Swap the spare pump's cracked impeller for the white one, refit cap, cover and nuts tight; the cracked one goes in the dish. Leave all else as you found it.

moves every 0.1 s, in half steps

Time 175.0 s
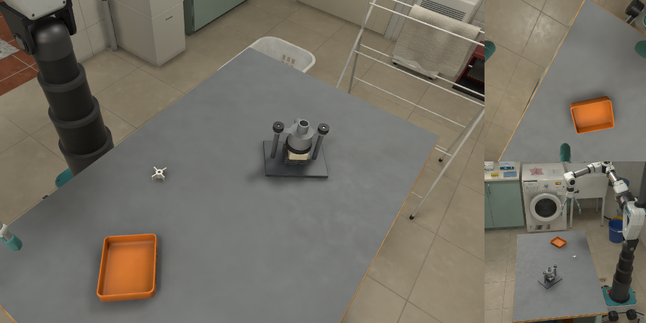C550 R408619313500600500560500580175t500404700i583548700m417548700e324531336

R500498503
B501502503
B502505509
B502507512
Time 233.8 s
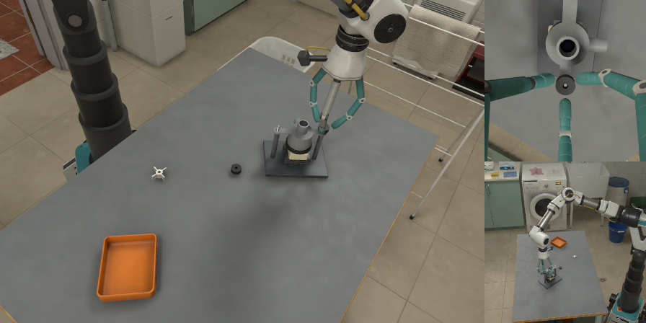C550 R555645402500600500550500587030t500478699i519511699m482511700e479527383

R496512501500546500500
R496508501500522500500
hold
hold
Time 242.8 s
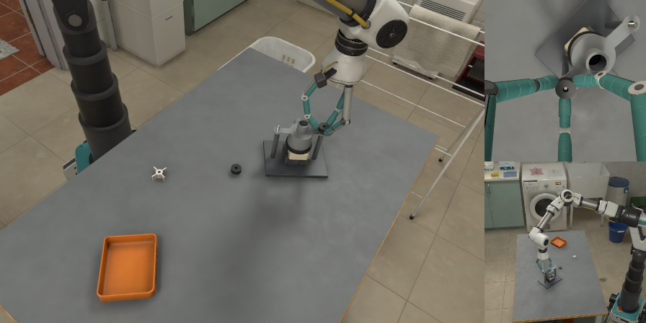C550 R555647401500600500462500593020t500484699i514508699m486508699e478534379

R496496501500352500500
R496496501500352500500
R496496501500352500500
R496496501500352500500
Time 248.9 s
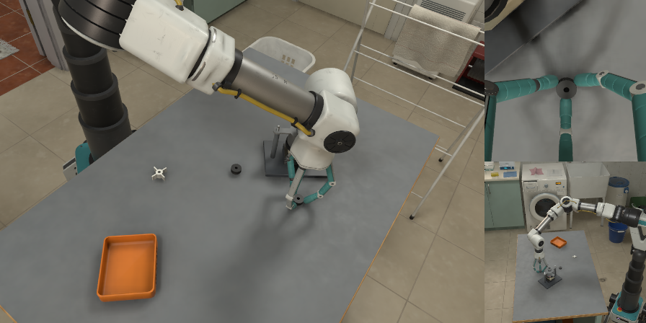C550 R542674371500600500542500409024t500483700i516510700m484510700e463559364

Rt500497500m498501500
Rt500493500i506503500m495503500
Ri504502500
Rm497501499
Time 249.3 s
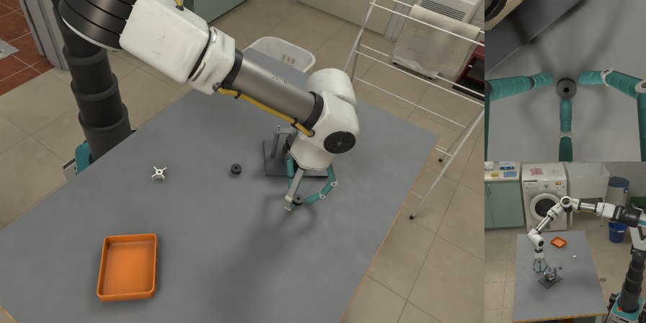C550 R542674371500600500542500409035t500477699i521512699m479513700e463559364

hold
R494482503t500499500
R494460503
R494430505500504500500
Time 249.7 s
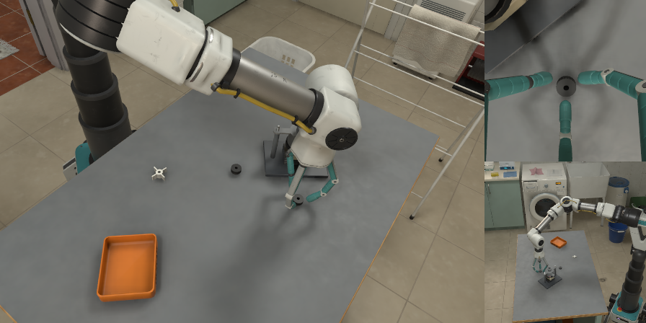C550 R542671371500600500542500409036t500475700i521512699m479512699e461560363

R494402511500508500500
R496384525500514500500
R495376542499518501500
R496382566499520501500
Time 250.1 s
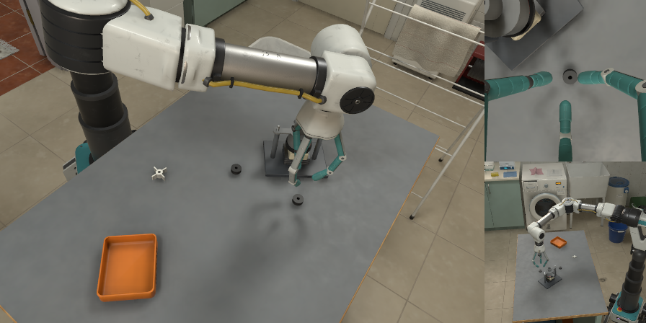C550 R543654375500600500535500407036t500475700i521512699m479512699e455565360

R497398589499520501500
R498420605499520501500
R499446612500520500500
R498468605500520500500
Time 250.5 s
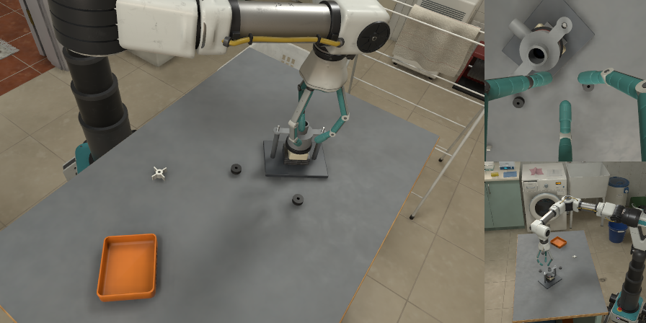C550 R543642391500600499525499403036t500475700i521512699m479512699e458560361

R499486591501518501500
R498494566
R497498538501508501500
hold
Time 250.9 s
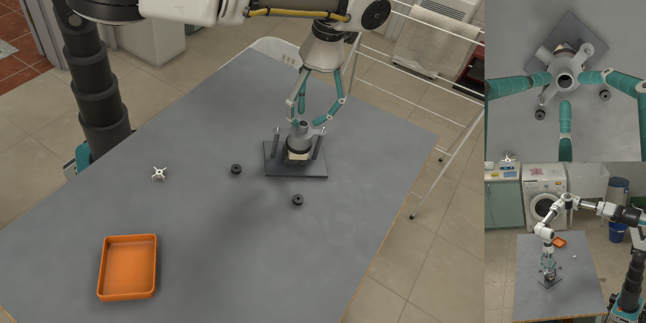C550 R543641401499600499518499402036t500475700i521512699m479512699e463551365

R496498504501502499500
hold
hold
R499512501
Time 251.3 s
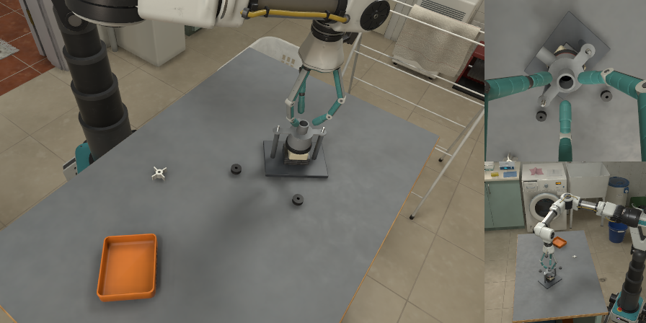C550 R543641401500600500517500402036t500475700i521512699m479512699e463552364

R501526501
R500534500
R499532501
R496524501
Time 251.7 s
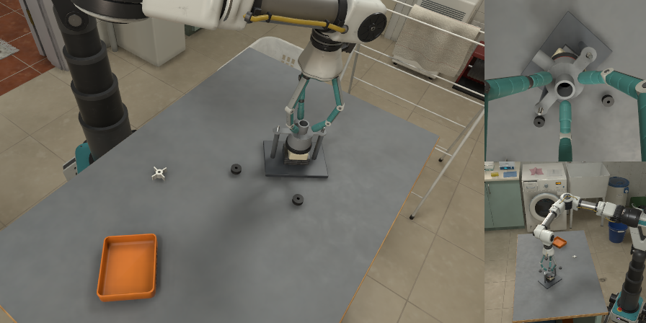C550 R544646401499600500517500402036t500475700i521512699m479512699e465551365

R496516501
hold
hold
R497498503
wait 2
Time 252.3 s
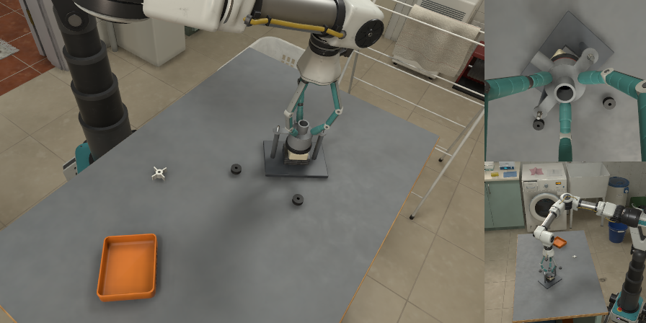C550 R544648401500600500517500402036t500475700i521512699m479512699e465551366

hold
hold
R499496501
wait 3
Rt500503500i498499500m501499500
Rt500505500i496498500m503498500
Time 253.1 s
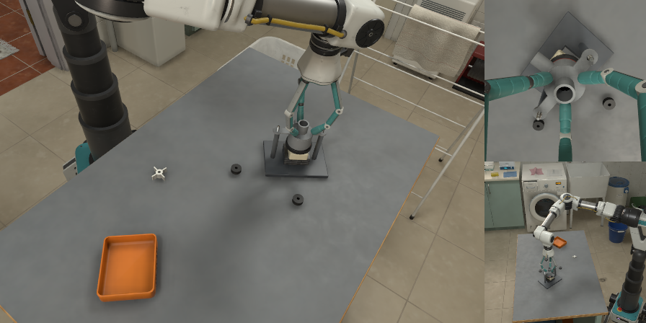C550 R544648401500600500517500402034t500477699i520512699m480512699e465551366

Rt500505500
Rt500505500i496498500m503498500
Rt500505500i496498500m503498500
Rt500505500i496498500m503498500
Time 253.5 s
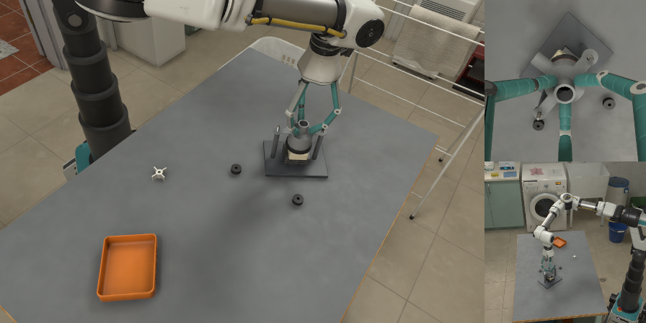C550 R544648401500600500517500402023t500483700i515509699m483510699e465551366

Rt500501500i496498500m503498500
Ri496498500m499500500
Rt500504499i497498499m503498499
Rt500509497i493495497m509495497
R496496501
R496488501
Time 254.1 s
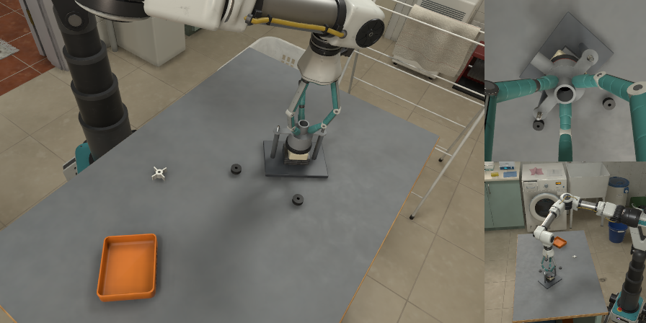C550 R544648401500600500517500402020t500484699i513508699m484509699e465551366

R496478501i493496497
R496470501t500507498m508494497
R496466501
R496456501
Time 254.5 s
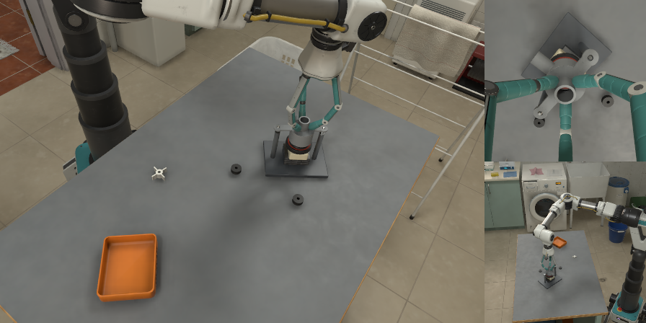C550 R544645401500600500517500402020t500485699i513508699m484510699e464551365

R493452507
R474460534
R453482564
R435514589
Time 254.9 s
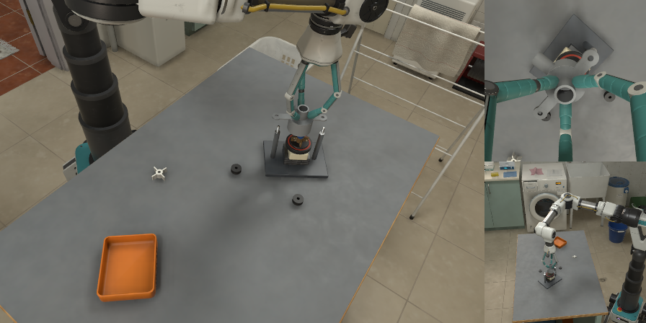C550 R541639405500600500517500402020t500485699i513508699m484510699e463551364

R428542599
R429566600e515500508
R435584589e525490515
R449592571i492495497m509493497e532488520
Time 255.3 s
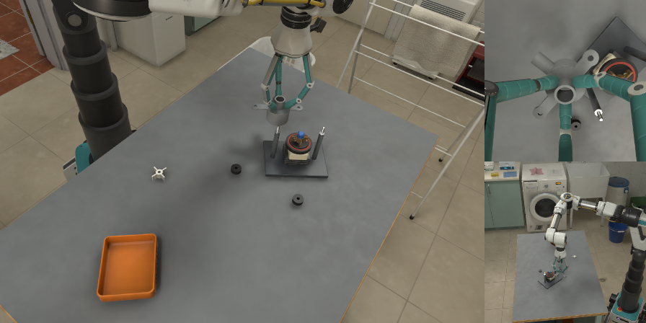C550 R530648421500600499517499402020t500485699i513508699m484510699e465550366

R462590551t500509498i491494497m510492496e534488523
R476574530t500510497i490493496m511491495
R485558516
R493540507
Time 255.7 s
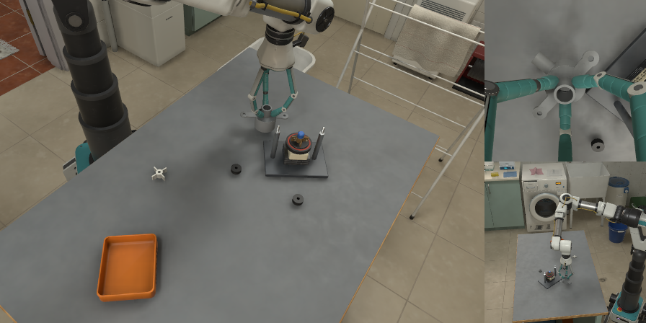C550 R526661427499600499518499402019t500485699i513508699m484509699e471548370

R496526504m511492496
hold
hold
R499500501
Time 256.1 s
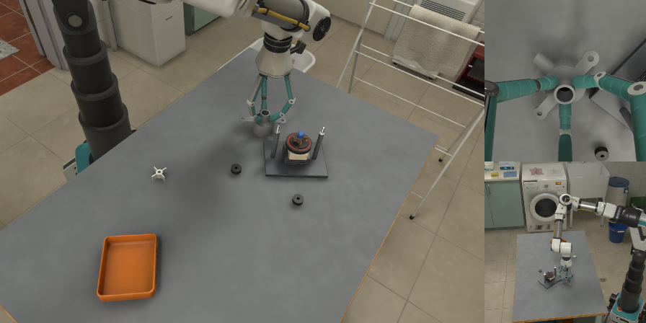C550 R525665427500600500517500402019t500485699i513508699m484509699e473548371

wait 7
Rt500505498i495497498m506496498
Rt500499500i500500501m500500501
Ri501500500m499500500
Rt500499500i501501500m499501500
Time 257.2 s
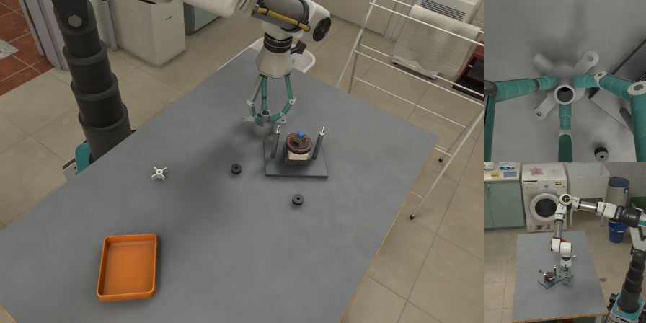C550 R526665427500600500517500402023t500483699i514509699m483510699e473548371

Rt500498500i502501499m498501499
Rt500497500i503501500m498501500
Rt500497500i503501500m498501500
Rt500497500i503501500
R499486501i502501500m500500501
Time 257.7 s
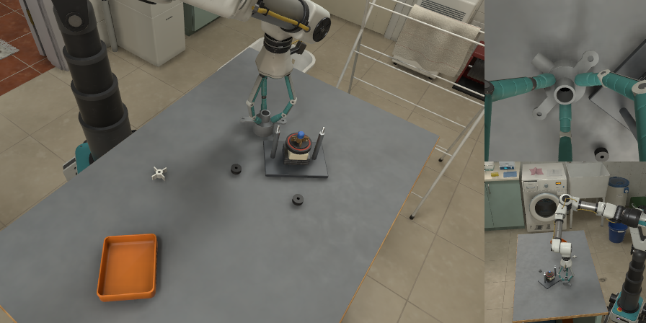C550 R526665427500600500517500402029t500479699i518510699m481511699e473548371

R499462501
R506438489499510499500i501501501
R518422470499528499500
R537422442500554500500
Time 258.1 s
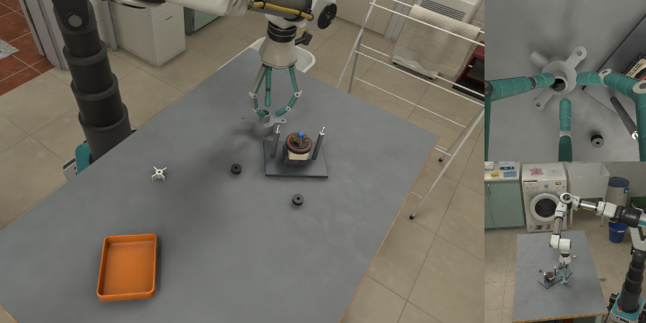C550 R527658426500600500513500401031t500479699i519511700m481511700e469548369

R553432419500576500500
R562446405500592500500
R562458402500600500500e484516488
R556468413500596500500e497508497
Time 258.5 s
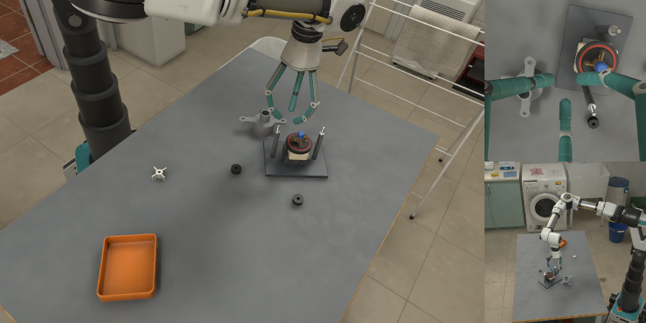C550 R538648410500600501461501408031t500479699i519511700m481511700e464551365

R547476427500588500500e504504502
R534484448497566500500
R520488471497540500500
hold
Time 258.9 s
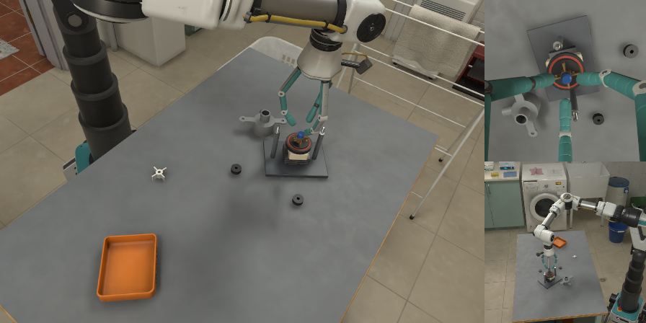C550 R544646402500600500431500428031t500479699i519511700m481511700e465551365

R499496499499506499500
hold
hold
R496514501t500502500i497498500m503498500
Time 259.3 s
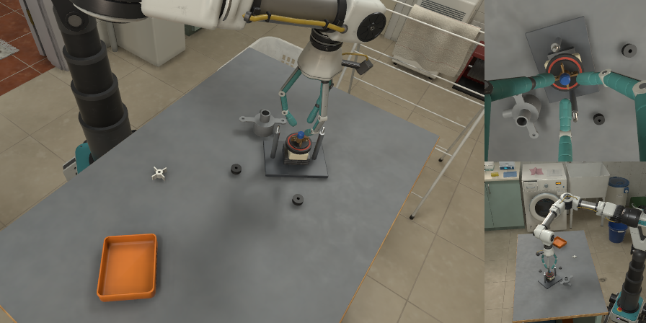C550 R544646401500600500430500429031t500479699i519511700m481511700e465551365

R496530501500502500500i497498499m504498499
R496540501t500506498i492495497m509495497
R496538501t500503500i498499500m502499500
R496528501t500503499i496498499m504498499
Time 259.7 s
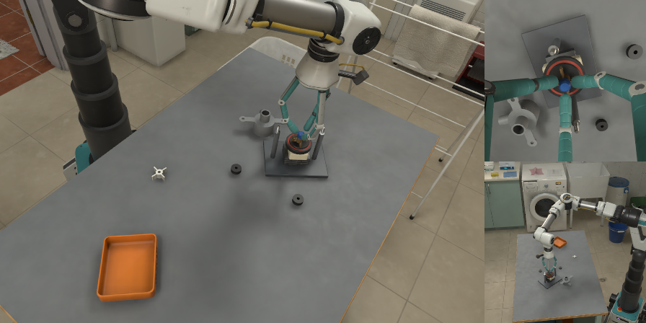C550 R544652401500600500429500429019t500483699i514508698m487508699e466551366

R497516503t500499501i502501501m497501501
R497508503i501500501
Rt500499501i502501501
Rm498501501
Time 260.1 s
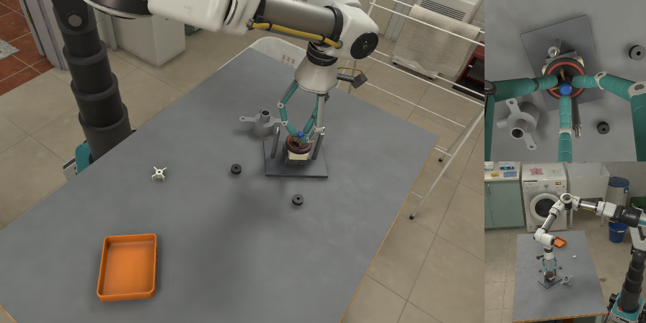C550 R544653402500600500429500429020t500483699i513508699m487508699e467550367

hold
Ri502500501
Rm498501501
Rt500505500i498498501m502498501
Rm503498501
R497498500t500505500i497498501
R497500500t500505500i496497500m504497500
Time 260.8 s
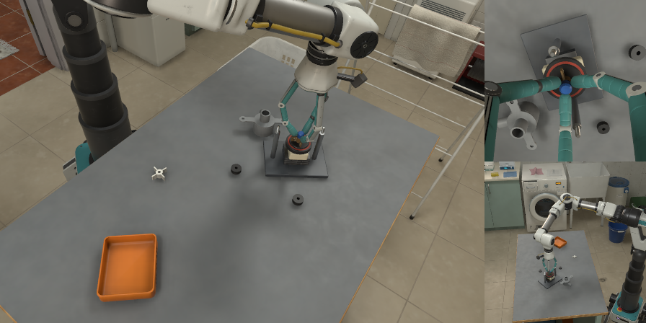C550 R544653402500600500429500429014t500487700i512507700m488507700e467550367

Rt500505500i496497500m504497500
Rt500500499i499499500m501500500
Rt500511495i486492494m514492494
Rt500522490i473484486m527484486
Rt500530486i463478479m537479479
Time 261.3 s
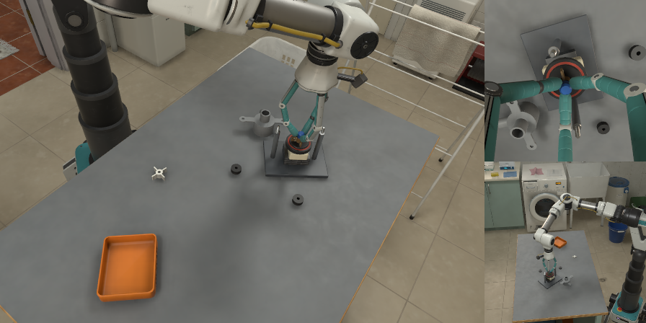C550 R544653402500600500429500429009t500490699i510506699m490506699e467550367

Ri465479480
hold
Rt500528488i466478481m535480481
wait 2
R497476500t500524490i471480484m530483484
R497458500t500521492i475482487m526485487
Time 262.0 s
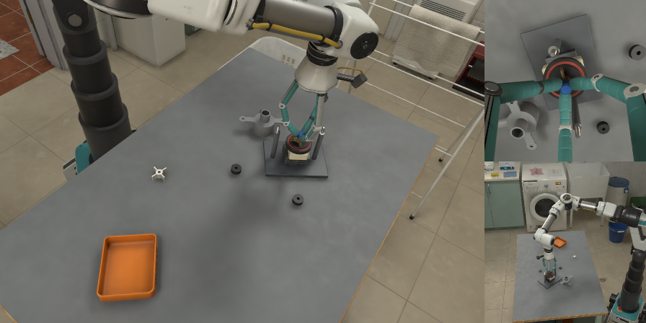C550 R544653402500600500429500429008t500490698i509507699m491505699e467550367

R497448500t500519493i478484489m523487489
R496454501t500517494i480485490m521488490
Rt500516495i481485491m519489492
Rt500515495i482486491m518489492
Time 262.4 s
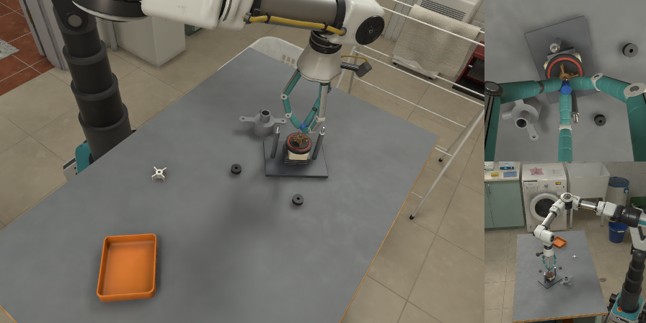C550 R544647401500600500429500429009t500490699i510506699m491505699e465551365

Rt500515495i482487492m517490493
Rt500515495i483488492
Rt500514495m516491493
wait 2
R496496501i484488492
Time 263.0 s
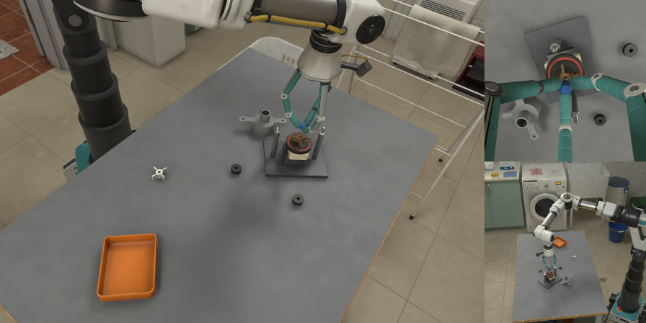C550 R544647401500600500429500429009t500489699i510506699m491505699e465550365

Ri484488493m515491494
hold
R496496501
hold
hold
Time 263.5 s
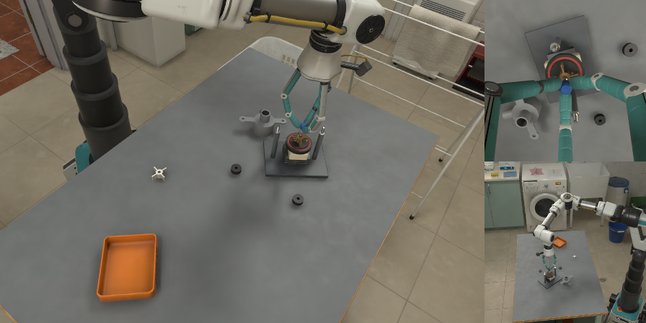C550 R544646401500600500429500429009t500489699i510506699m491505699e465551365

R477482505500496500500t500512496i485488493m513491494
R456472508500490500500t500511496i487489494m512492495
R420472513500484500500m511492495
R393484519500480500500t500511497i488490495e414658465
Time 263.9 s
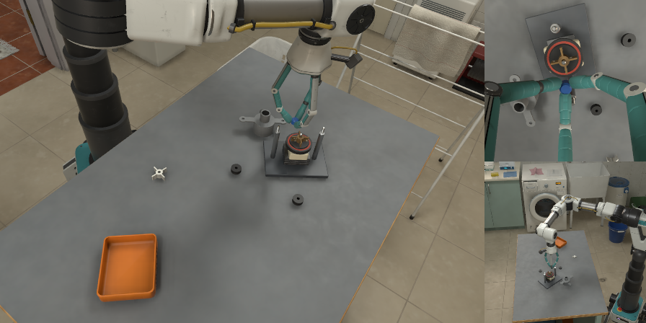C550 R536643402500600500434500425010t500489699i511505699m491505699e459558362

R374506523500478500500t500510497m511493496e403678477
R370526521500476500500i488491495m510493496e399658490
R370548518499476501500
R379566516499476501500i488492495
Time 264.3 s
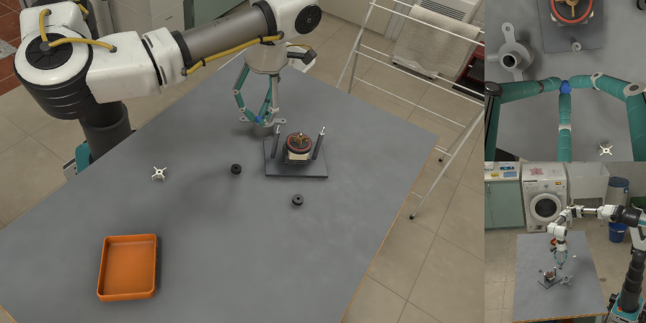C550 R516648406501600501444501417010t500489699i511505699m491505699e443585359

R397586515499478501500
R417600513499476501500m510494496
R441602510499476501500
R460594507500476500500
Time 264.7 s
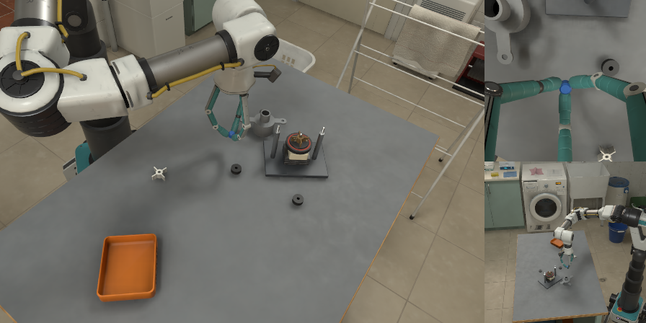C550 R503664408500600500456500410010t500489699i511505699m491505699e429596360

R477576505500482500500
R489558502500488500500
R494540503
R499526501
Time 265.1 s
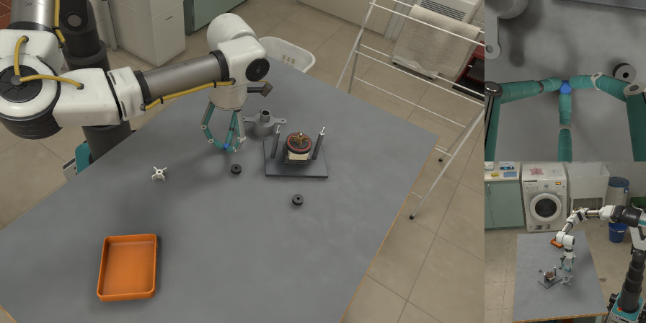C550 R501674408500600500462500408010t500489699i511505699m491505699e426598360

hold
R499504501
hold
hold
Rt500505499i494496498m505497499
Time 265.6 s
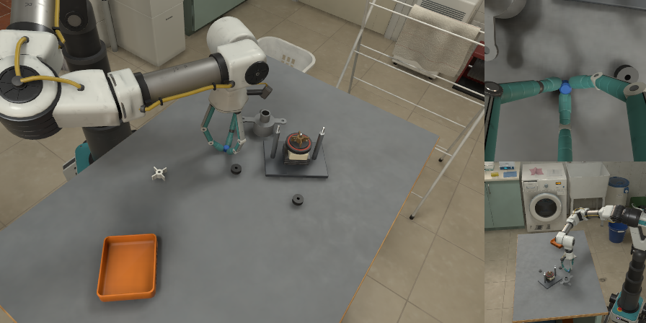C550 R501675408500600500462500408010t500489699i511505699m491505699e426599360

Rt500499500i500499500m500500501
Ri501500500m499500500
Rt500498500i502501500m498501500
Rt500498500i502501500
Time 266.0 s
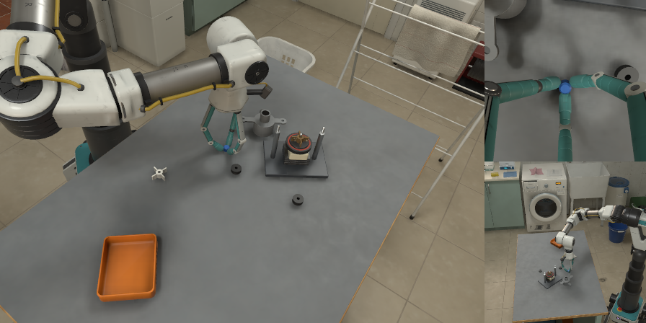C550 R501675408500600500462500408013t500487699i512506699m490506699e426599360

Rt500497500i503502500m497502500
Rt500490500i508505500m491505500
Rt500483500i514509500m484509500
Rt500479500i518511500m481511500
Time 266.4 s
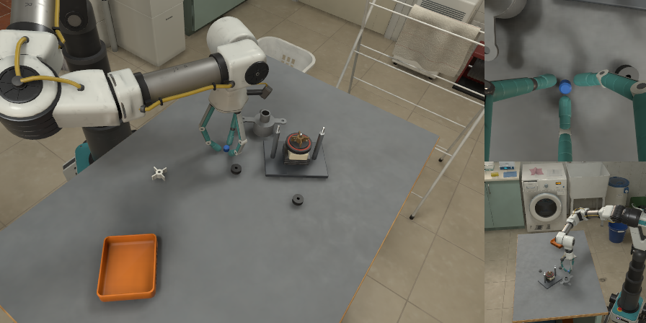C550 R501675408500600500462500408031t500478699i519510699m482510699e426599360

Rt500483500i516510500m483510500
Rt500489500i511507500m489507500
Rt500497500i503502500m497502500
Rt500503500i498499500m502499500
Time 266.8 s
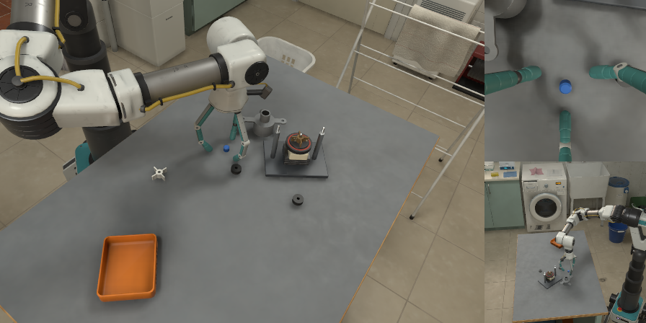C550 R501675408500600500462500408066t500461699i534520699m466520699e426599360

Ri497498501m503498501
Rt500504501i497498501m503498501
Rt500504500i496498500m504498500
Rt500505500i496497500
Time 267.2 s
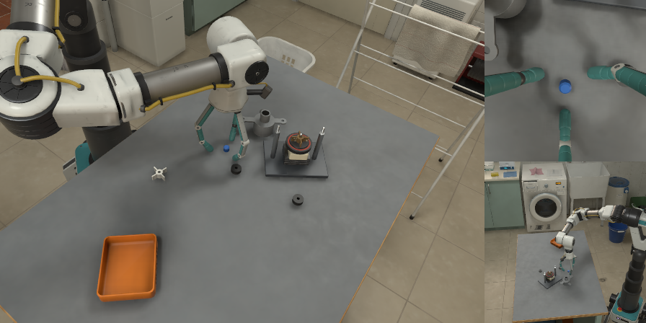C550 R501674408500600500462500408060t500465700i532518700m468518700e426599360

Ri495497500m505498500
Rt500503499i496498499m504498499
Rt500507498i490494498m509495498
Rt500510498i487493497m512493497
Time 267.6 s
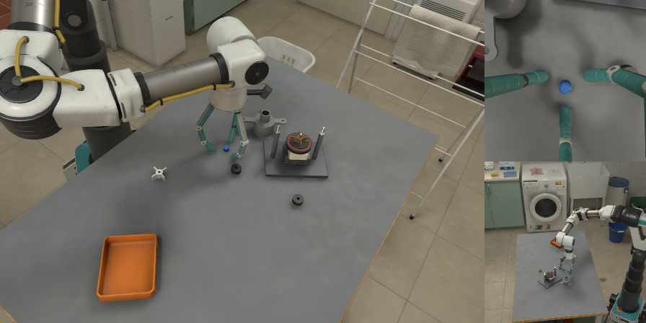C550 R501675408500600500462500408046t500471698i525515698m475515698e426599360

Rm510494498
R499484501t500494502i506504502m494503502
R499462501
R504430502500496500500
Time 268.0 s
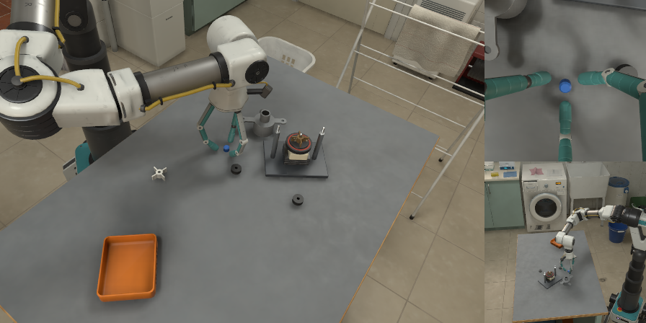C550 R501673408500600500462500408043t500471699i523514699m476514699e426598360

R511400501500490500500
R528382498500482500500i501500500
R548378494500476500500
R574388489500472500500
